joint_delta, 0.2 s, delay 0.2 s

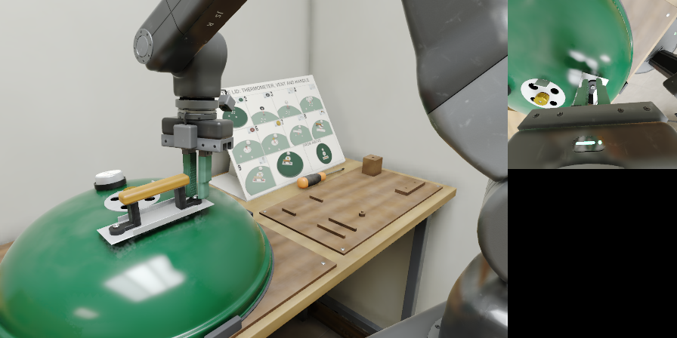R joints -29 36 89 10 58 -107, 480 201 153, -11 11 -99, -76 -65 1, 14. Torso joints 439. Camera -78 359 410, 84 -40 -36, -44 -90 -2

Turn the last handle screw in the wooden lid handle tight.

R496510485491524365486
